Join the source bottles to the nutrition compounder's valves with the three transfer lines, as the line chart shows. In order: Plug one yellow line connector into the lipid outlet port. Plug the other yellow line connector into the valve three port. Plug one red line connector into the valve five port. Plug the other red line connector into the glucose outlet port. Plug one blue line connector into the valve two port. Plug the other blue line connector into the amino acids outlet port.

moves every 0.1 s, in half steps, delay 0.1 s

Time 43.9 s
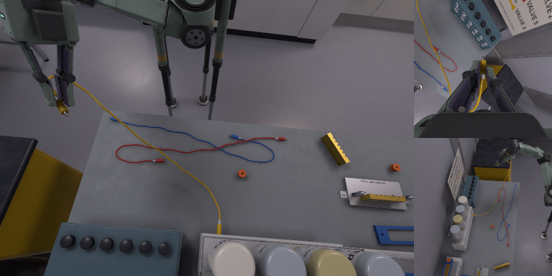C566 R437582306489583445434453442012e416591403

R567530563487532491500e497498546
R558572506492536482500e497504508
R543596451497534475500e497508470
R532602423499530474500e499512450
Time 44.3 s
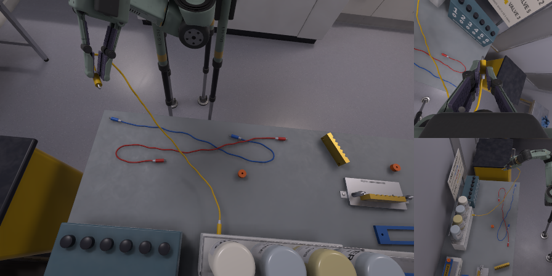C566 R452585322477576439421449467012e415590413

R523600412500526476500e501516440
R517596408501524478500e502522433
R513596405501522478500e504526429
R511596406501520479500e506530429
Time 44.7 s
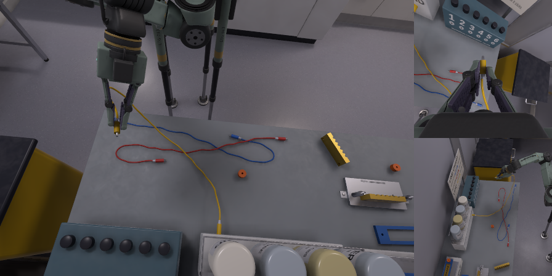C566 R457606304478580444408464485012e415593401

R509598407503518479500e509536425
R509602407504518480500e511544424
R510604413505518482500e513548428
R512606422505516482500e514552431
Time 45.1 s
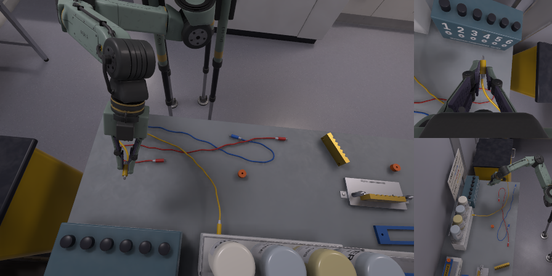C566 R459626285482584449402478498012e417600385

R512600432506512484500e513552443
R511594444507508486500e513550452
R509578458504504489500
R507558468503502492500
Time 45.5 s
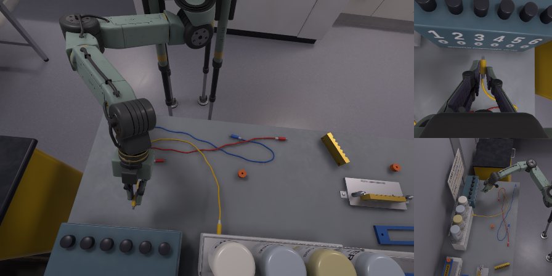C566 R461647271488588455401489506012e420610373

R505542478
R502526481
R500514487502500499500
R499504489
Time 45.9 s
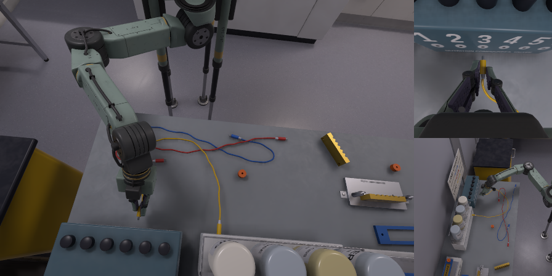C566 R462657265490589456401493507012e422616368

R501502493
hold
hold
hold
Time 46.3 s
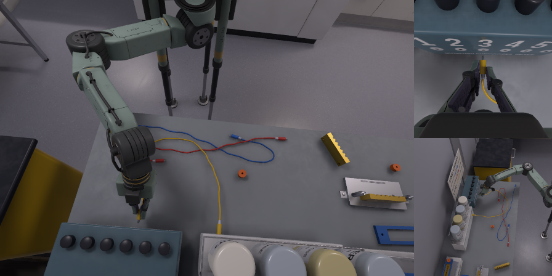C566 R462657264491590457400493507012e422616367

R499500494
R499500487
R498500486
R499500487
R499500489
